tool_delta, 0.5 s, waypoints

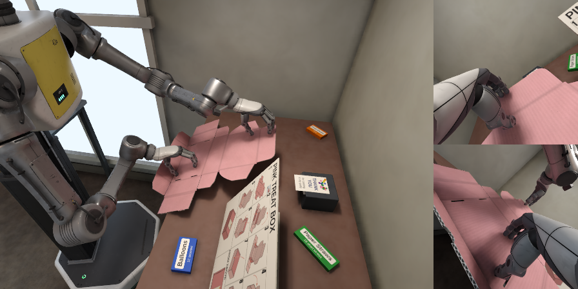R -144 748 730, 48 87 -10, 86 -44 25, 73, tips 11 5 134, 25 94 135, 6 95 135, -11 94 131. L 158 586 760, 36 93 -8, -91 37 19, 53, tips 13 -16 134, 25 -85 136, 6 -85 136, -11 -85 132. Base. Camera 1551, -1 65 76, 100 1 0

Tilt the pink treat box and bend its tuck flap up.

R498501509499500500484t503516500i500500500m500499501r500501500 L476489506493499496492t501496500i500505500m500503500r500504500 B500500500
